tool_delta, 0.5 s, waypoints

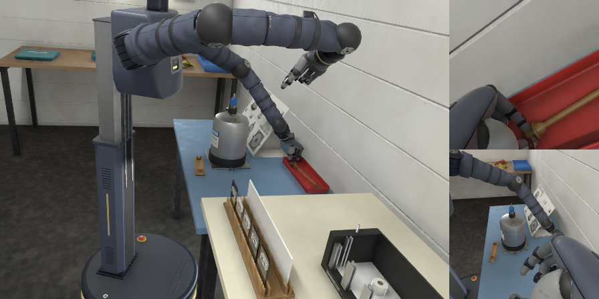R 201 239 1014, -56 82 13, 23 0 97, 16, tips 15 25 124, 16 68 126, 6 44 74, -10 40 66, -21 39 60. L 419 759 1570, 2 100 -7, -94 0 -33, 1, tips 16 -35 125, 16 -57 126, 7 -45 63, -10 -43 56, -22 -42 51. Base. Camera 1502, 4 42 91, 99 -10 0

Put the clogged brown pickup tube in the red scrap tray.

R500500500500500500499t500500500i500499500m500500500r500500500l500500499 L500500499500500500506t500505500i499496500m500500501r500500500l500500500 B500500500
